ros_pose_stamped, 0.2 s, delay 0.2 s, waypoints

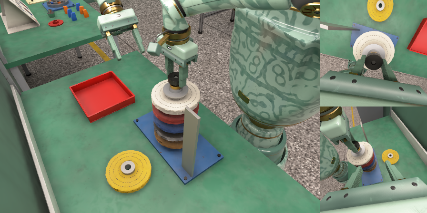R 509 -142 324, -10 73 -68, 99 13 0, 66. L 415 -17 283, -1 0 -100, 25 -97 0, 45. Base. Camera 642 450 675, -25 -67 -70, -92 38 -4
right_pose: {position: {x: 0.5092, y: -0.1424, z: 0.3237}, orientation: {x: -0.603, y: -0.690, z: -0.265, w: 0.301}}
right_gripper: {position: 0.0662}
left_pose: {position: {x: 0.4150, y: -0.0173, z: 0.2832}, orientation: {x: -0.992, y: -0.127, z: 0.005, w: 0.000}}
left_gripper: {position: 0.0447}
base: {forward: 0.0000, left: 0.0000, turn_left: 0.000}

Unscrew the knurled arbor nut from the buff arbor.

right_pose: {position: {x: 0.5090, y: -0.1420, z: 0.3236}, orientation: {x: -0.601, y: -0.692, z: -0.261, w: 0.303}}
left_pose: {position: {x: 0.4152, y: -0.0179, z: 0.2816}, orientation: {x: -0.874, y: -0.486, z: 0.005, w: 0.003}}
left_gripper: {position: 0.0346}
base: {forward: -0.0001, left: -0.0002, turn_left: 0.000}
